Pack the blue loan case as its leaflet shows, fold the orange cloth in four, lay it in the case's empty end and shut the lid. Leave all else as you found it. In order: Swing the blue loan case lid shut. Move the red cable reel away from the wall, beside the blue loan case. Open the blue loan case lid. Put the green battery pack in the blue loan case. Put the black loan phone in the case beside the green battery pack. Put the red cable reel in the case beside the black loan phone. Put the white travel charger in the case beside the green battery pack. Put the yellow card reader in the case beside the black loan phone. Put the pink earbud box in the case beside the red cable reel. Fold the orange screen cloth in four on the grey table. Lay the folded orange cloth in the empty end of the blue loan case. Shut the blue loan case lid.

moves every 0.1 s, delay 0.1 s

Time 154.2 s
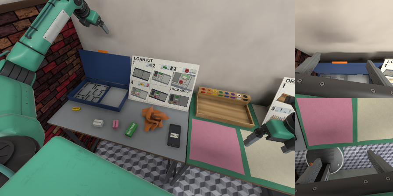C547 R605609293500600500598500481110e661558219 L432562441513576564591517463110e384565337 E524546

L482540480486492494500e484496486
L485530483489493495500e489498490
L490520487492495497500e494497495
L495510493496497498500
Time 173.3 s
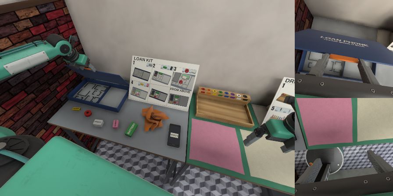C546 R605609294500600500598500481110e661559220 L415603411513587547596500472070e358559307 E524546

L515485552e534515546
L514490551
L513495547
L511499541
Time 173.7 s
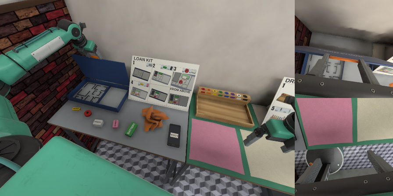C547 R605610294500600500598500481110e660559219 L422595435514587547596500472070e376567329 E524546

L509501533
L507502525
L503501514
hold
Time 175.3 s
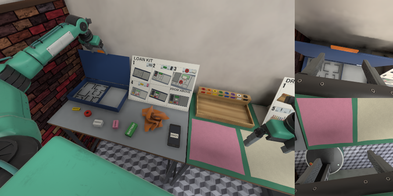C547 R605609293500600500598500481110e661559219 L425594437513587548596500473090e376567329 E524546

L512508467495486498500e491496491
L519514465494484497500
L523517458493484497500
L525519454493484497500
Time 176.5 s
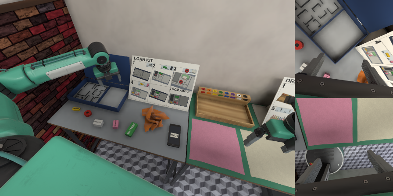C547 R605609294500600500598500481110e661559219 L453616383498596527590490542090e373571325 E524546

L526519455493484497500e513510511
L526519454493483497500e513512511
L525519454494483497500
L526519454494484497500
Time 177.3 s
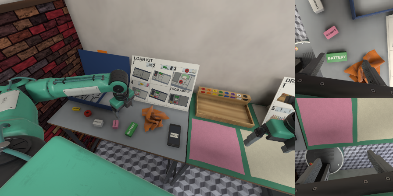C547 R605609294500600500598500481110e660558219 L473631349497600509561495579090e383582332 E524546

L512533478495489498500
L508533485496491498500
L504526493497492498500
L500514498
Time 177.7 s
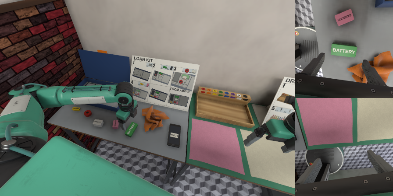C547 R605609294500600500598500481110e660558219 L478643341499600501546499589090e386589332 E524546

hold
L499500499
hold
L500501499500500500513e501498502
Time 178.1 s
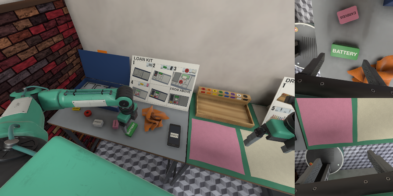C547 R605609294500600500598500481110e660558219 L478647340500600500542500591090e386591331 E524546

L500508500
L500517502
L500524502
L500526501
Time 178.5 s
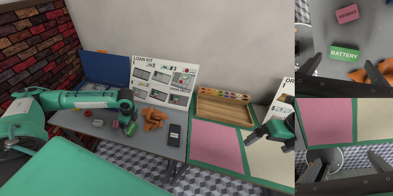C547 R605609294500600500598500481110e660558219 L478652341500600500542500591103e386592331 E524546

L500522500
L499516499
L499508499
hold
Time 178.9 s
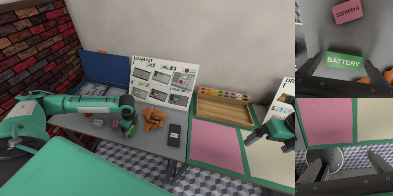C547 R605609294500600500598500481110e661558219 L478661341500600500542500591103e387595330 E524546

hold
L500499499
L500499499500500500460
L500499499500501500460
L499499499500500500460
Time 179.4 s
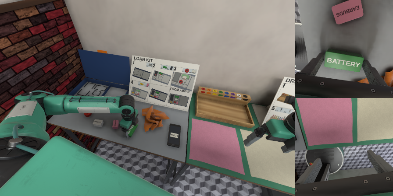C547 R605609294500600500598500481110e660558219 L478661341500600500542500591084e387596330 E524546

L499499499500500500490
L500499499500500500490
L500499499500500500490
hold
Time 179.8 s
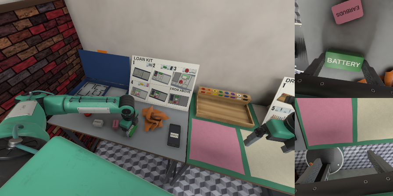C547 R605609294500600500598500481110e660558219 L478661341500600500542500591084e387596330 E524546

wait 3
L500487500
L500474500
L499462500501504500500
L498457501500508500500e498481507
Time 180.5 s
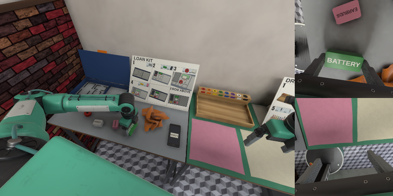C547 R605609294500600500598500481110e661558219 L478656341500600500542500591084e387594330 E524546

L492464508500512500500
L484476518500515500500
L475489528500517500500
L470496535500517500500
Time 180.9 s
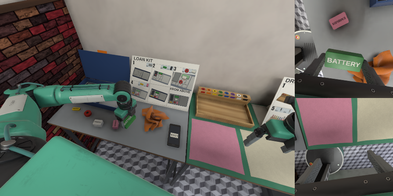C547 R605609294500600500598500481110e660559219 L474642347500600500560500580084e381584330 E524546

L468499537500517500500
L467499537500518500500
L467499537500518500500
L467499538500518500500
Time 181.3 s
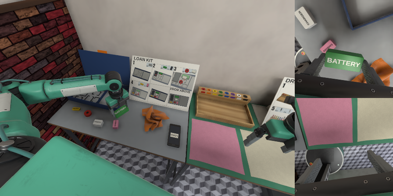C547 R605609294500600500598500481110e661559219 L462642361500600500576500565084e376579326 E524546

L467499538501518500500
L468499537501518500500
L468498537500518500500
L469499537500518500500
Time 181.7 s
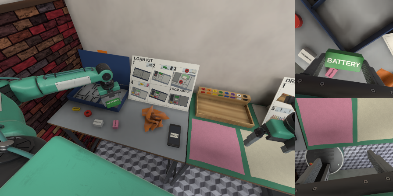C547 R605609294500600500598500481110e661559219 L448642377500600500590500543084e372576324 E524546

L468499537501518500500e502497503
L468499537501518500500e504498505
L468498537500518500500e507499508
L468499537500518501500
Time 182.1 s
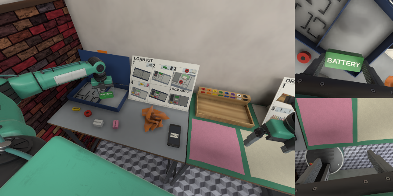C547 R605609294500600500598500481110e661559219 L434642393501600500598499518084e373575324 E524546

L468498537501518501500
L469499536501518500500
L472498533501518500500
L475499530501518500500
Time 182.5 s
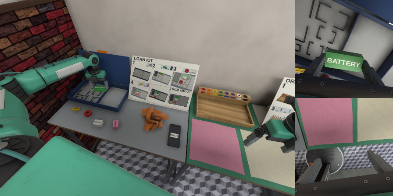C547 R605609294500600500598500481110e661559219 L420642409500600499600500491084e377576328 E524546

L478501529501513500500
L480504529500507501500
L485506526500503501500
L490506521
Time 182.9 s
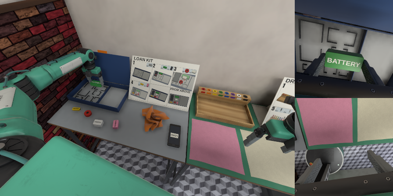C547 R605609294500600500598500481110e661559219 L409643424500600499596499472084e386578336 E524546

L495503511
hold
hold
hold
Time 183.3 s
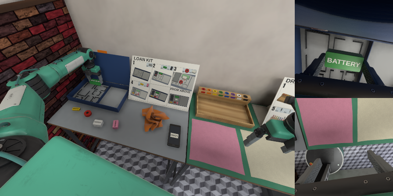C547 R605609293500600500598500481110e661558218 L407645428500600499596500472084e389579338 E524546

L500499499
hold
L503502501
L507508504
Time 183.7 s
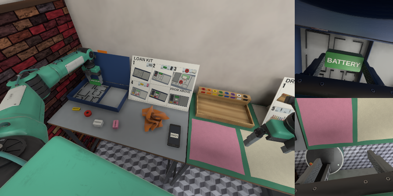C547 R605609293500600500598500481110e661559219 L407645429500600499596500472084e390579338 E524546

L509516505
L507522504
L504521501
L502516499
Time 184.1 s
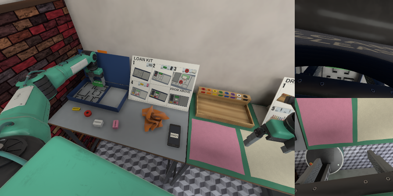C547 R605609293500600500598500481110e661559219 L410653431500600499596500472084e395583340 E524546

L501509498
hold
hold
hold
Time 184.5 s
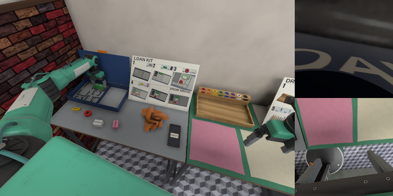C547 R605609293500600500598500481110e661559219 L410657431500600500596500472084e396585341 E524546

L500498499
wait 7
L501497499
hold
hold
hold
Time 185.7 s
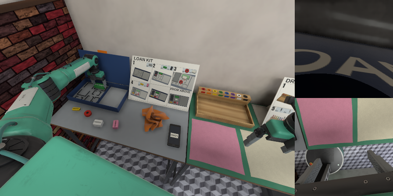C547 R605609293500600500598500481110e661559219 L410657431500600499596500472084e396585341 E524546

L500500498
L500502497
L500503497
L500503498e503499502
L500503499
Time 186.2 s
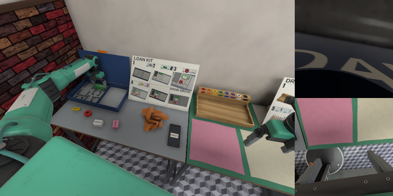C547 R605609293500600500598500481110e661559219 L410658431500600499596500472084e396585340 E524546

L500504499
hold
hold
L500500499
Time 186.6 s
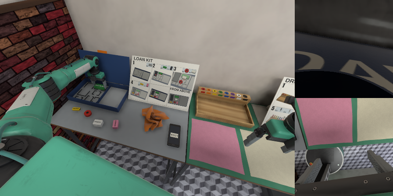C547 R605609294500600500598500481110e660559219 L410659431499600499596501472084e396584342 E524546

L500497500
hold
hold
L500499498
